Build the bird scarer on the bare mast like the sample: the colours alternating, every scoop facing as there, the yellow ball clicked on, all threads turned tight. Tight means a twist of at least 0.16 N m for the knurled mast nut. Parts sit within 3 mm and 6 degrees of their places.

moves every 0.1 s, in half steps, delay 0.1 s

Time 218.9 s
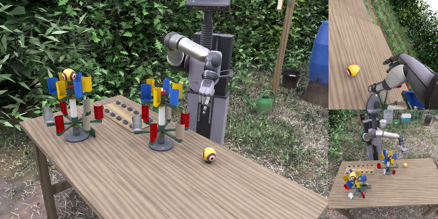C525 R553619504500600501462501408048t512498604i512581605m505537562r492534555e518564589

R525636450498506501500
R515624466498504501500
R508604480497504499500
R505572491
R501546497
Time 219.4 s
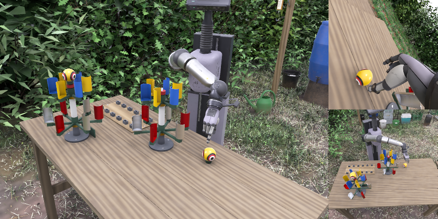C525 R558646494500600501458501409048t512498604i512581605m505537562r492534555e529582579

R500522500
hold
R501502502
hold
hold
hold
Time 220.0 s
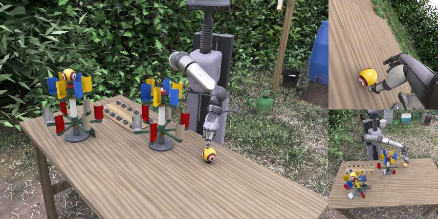C525 R558650494500600500457501410048t512498604i512581605m505537562r492534555e530586578

hold
R499498503
R497498504
hold
R498498501
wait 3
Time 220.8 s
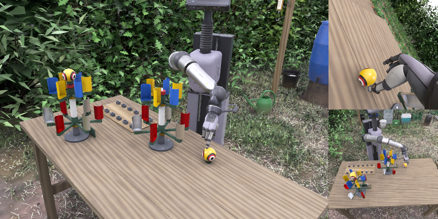C525 R558650494500600500457501410048t512498604i512581605m505537562r492534555e529585578

Rt500499500i501501500m500500504
Rt500496500i504504500m499504519
Rt500493499i506507499m499520535
Rt500493499i506507499m500546538
Ri502504499m501545524
Ri502502500m501535508
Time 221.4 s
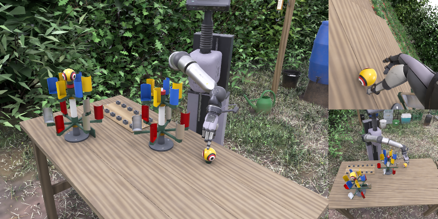C525 R558650494500600500457501410066t512492604i518587605m504554597r492534555e529585578

Rm501516500
hold
R501500502t500503501i501497501m500496500
R501510502t500504501i500495501m500495500
R501524502i500496500e496518495
